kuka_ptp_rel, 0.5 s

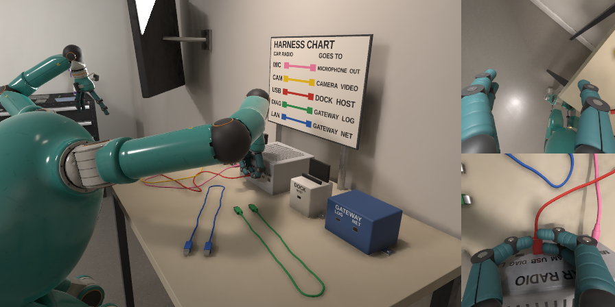R joints 123 90 -77 98 -71 95 144, 516 -331 41, -3 6 -100, 29 96 5, 8, tips 0 -16 130, 12 6 131, -12 12 130. L joints 141 125 -65 126 -67 111 -35, 339 419 165, 24 9 -97, 33 -94 0, 126, tips 0 75 145, 12 -74 147, -12 -74 147. Torso joints 305. Base. Camera -184 -991 432, 65 69 -31, 73 -68 0

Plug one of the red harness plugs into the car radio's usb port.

R: PTP_REL {A1 -0.01, A2 -0.04, A3 -0.01, A4 -0.05, A5 -0.01, A6 0.00, A7 -0.01}
R: GRIP(22.3)
R: SET_thumb({thumb_x 0.0, thumb_y -11.0, thumb_z 3.7})
R: SET_index({index_x 0.0, index_y 15.0, index_z 2.0})
R: SET_middle({middle_x 0.0, middle_y 11.1, middle_z 2.6})
SET_base({forward -0.3, left 0.0, turn_left -0.02})
